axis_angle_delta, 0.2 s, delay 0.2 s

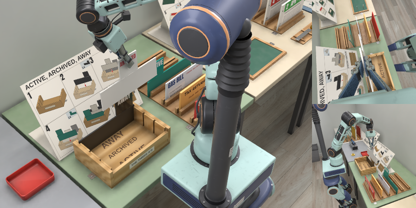R 430 -16 316, -4 -45 -89, -100 -2 5, 4. Base. Camera -480 765 1237, 52 -52 -68, -71 -70 0

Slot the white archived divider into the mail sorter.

position: -2.4 8.0 -4.5; rotation: 0.71 0.70 0.00 1.0; gripper: 0.0
base: 0.0 0.0 0.0
